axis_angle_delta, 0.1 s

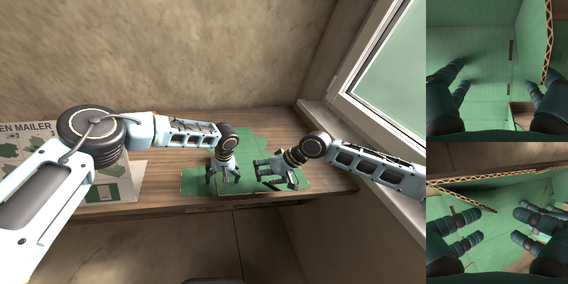R 445 -187 47, 8 46 -88, -4 89 46, 36, tips 19 -26 110, 19 27 111, -19 26 111, -19 -27 111. L 473 -46 16, 1 -1 -100, -1 100 -1, 94, tips 18 56 130, 19 -54 131, -19 -51 132, -19 55 131. Base. Head -1 45. Camera 131 -2 551, 71 -1 -70, -2 -100 0

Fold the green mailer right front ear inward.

right position: 2.2 -5.1 1.9; rotation: 1.00 0.10 0.00 6.9; gripper: 3.7; thumb: 0.0 0.0 0.0; index: 0.0 0.0 0.0; middle: 0.0 0.0 0.0; ring: 0.0 0.0 0.0
left position: -0.1 0.1 -1.3; rotation: 0.27 0.94 0.22 0.6; gripper: 9.5; thumb: 0.1 -0.1 0.1; index: 0.0 -0.1 0.0; middle: 0.0 -0.4 0.0; ring: 0.0 0.0 0.1
base: 0.0 0.0 0.0
